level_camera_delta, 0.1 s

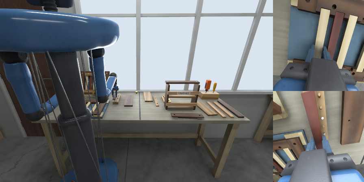R -237 565 1225, 0 100 1, 100 0 -1, 27. L -594 607 1060, 1 95 31, 100 -1 -1, 27. Base. Camera 648, 0 38 92, 100 0 0

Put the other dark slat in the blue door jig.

R500500500500500500473 L500501500500500501473 B500500500
